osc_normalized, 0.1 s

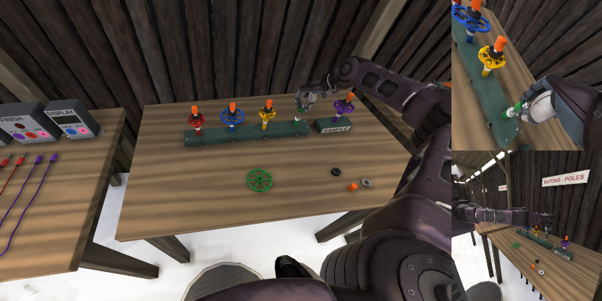R 539 -468 130, 0 0 -100, 97 25 0, 14, tips 13 25 105, 19 51 106, 5 52 105, -8 36 47, -18 35 42. Base. Camera 122 -28 557, 58 -20 -79, -33 -95 0

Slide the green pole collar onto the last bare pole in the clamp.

[0.000, 0.000, -0.017, 0.000, 0.000, 0.000, 1.00, 0.000, 0.000, 0.000, 0.000, 0.000, 0.000, 0.000, 0.000, 0.000, 0.000, 0.000, 0.000, 0.000, 0.000, 0.000, 0.000, 0.000, 0.000]
